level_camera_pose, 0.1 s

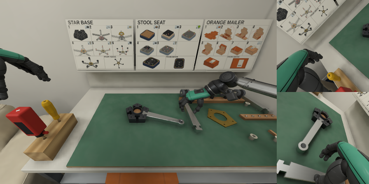R 279 363 375, -1 100 -1, -94 -1 33, 44, tips 15 17 125, 24 76 126, 6 76 126, -10 40 66, -22 39 59. L -362 147 265, 1 100 0, -20 0 -98, 96, tips 15 12 123, 21 -106 124, 4 -106 125, -13 -107 122, -28 -104 102. Base. Head 0 20. Camera 432, 0 54 84, 100 0 0
R570591344499600499406499533044t500500500i500500500m500500500r500500500l500500500 L409537316501600500480500402096t500500500i500500500m500500500r500500500l500500500 B500500500 E500500

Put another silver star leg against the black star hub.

R574591344499600499402499518044
